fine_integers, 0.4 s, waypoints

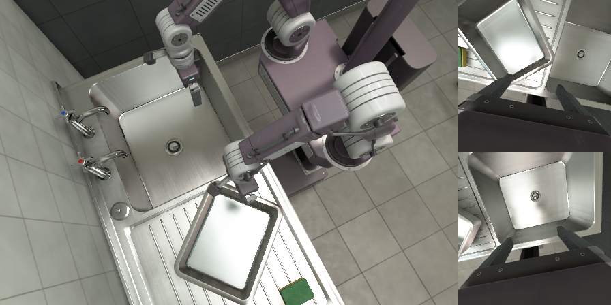R 389 -188 265, 0 0 -100, 0 -100 0, 110. L 381 143 237, 0 0 -100, 0 -100 0, 110. Camera 473 276 1090, -12 -26 -96, -90 43 0
38918,-18754,26504,-31415,-2,14,11000,38138,14258,23732,-31415,0,14,11000

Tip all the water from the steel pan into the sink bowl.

39726,-17249,25748,-30667,132,-73,6807,38077,16561,23206,-32090,-559,-677,7000
